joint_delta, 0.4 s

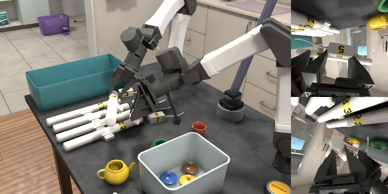R joints 23 -15 136 1 81 -43, 414 -151 126, 70 47 -53, -71 48 -51, 29. L joints 53 9 119 -9 121 -1, 407 -19 117, 86 -30 -42, 43 86 27, 59. Camera 771 695 629, -43 -76 -49, -87 49 0

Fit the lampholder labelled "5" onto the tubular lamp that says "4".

R502503500498500500490 L499504494498500500490
